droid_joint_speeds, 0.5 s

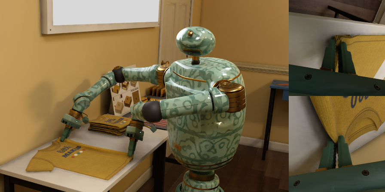R joints 87 68 -101 93 -118 45 -104, 572 -404 28, 48 12 -87, 70 55 46, 6. L joints 87 -23 -109 86 111 -126 105, 339 -109 25, 34 31 -89, 70 54 46, 7. Torso joints 280. Base. Camera 1050 1300 685, -47 -85 -23, -88 47 4

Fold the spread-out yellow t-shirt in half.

[0.04, -0.02, 0.00, -0.01, -0.01, 0.09, -0.03, 0.80, 0.02, 0.03, 0.03, 0.02, 0.03, 0.00, -0.02, 0.80, 0.000, 0.000, 0.000, 0.000]
